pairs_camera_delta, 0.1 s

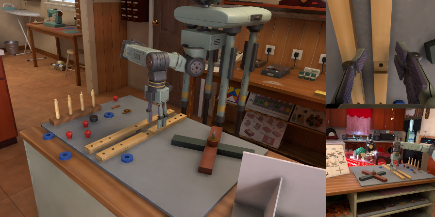R -30 50 1089, -4 91 41, 75 30 -59, 52. Base. Camera 556, 4 -91 -41

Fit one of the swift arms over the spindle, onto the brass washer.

position x=-1 y=+21 z=+9 | base forward=+0 left=+0 turn_left=+0.0
